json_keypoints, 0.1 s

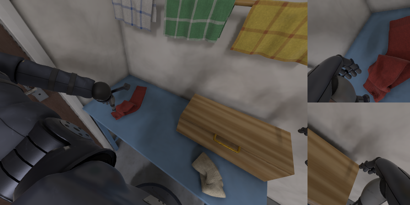R 499 -259 233, 0 0 -100, 100 0 0, 96, tips 15 -12 123, 21 106 124, 4 106 125, -13 107 122, -28 104 102. L 330 474 89, -1 -2 -100, -50 -87 2, 52, tips 15 -13 124, 21 -80 126, 4 -81 125, -12 -81 122, -28 -83 109. Base. Head 35 48. Camera 115 45 585, 55 38 -74, 57 -82 0
{"right": {"points": [499.5, -259.5, 352.8, 441.5, -259.5, 232.8, 557.5, -259.5, 232.8], "thumb": [14.9, -12.0, 123.1], "index": [21.1, 105.6, 124.2], "middle": [3.9, 106.3, 125.3], "ring": [-12.5, 106.7, 121.6], "little": [-28.2, 104.4, 102.2]}, "left": {"points": [331.3, 477.1, 209.0, 312.0, 443.3, 89.9, 348.0, 505.7, 88.2], "thumb": [15.2, -13.3, 124.1], "index": [20.8, -80.1, 125.6], "middle": [4.0, -80.6, 125.1], "ring": [-12.5, -81.2, 121.9], "little": [-27.7, -83.1, 108.9]}, "base": [0.0, 0.0, 0.000], "head": [0.611, 0.837]}

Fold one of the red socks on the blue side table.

{"right": {"points": [499.5, -259.5, 352.7, 441.5, -259.6, 232.7, 557.5, -259.5, 232.7]}, "left": {"points": [324.6, 476.4, 199.9, 310.2, 441.6, 80.4, 337.3, 508.6, 79.5], "thumb": [15.4, -13.5, 124.1], "index": [20.8, -80.0, 125.6], "middle": [4.1, -80.7, 125.0], "little": [-27.1, -82.4, 109.7]}, "base": [0.1, 0.0, 0.000]}
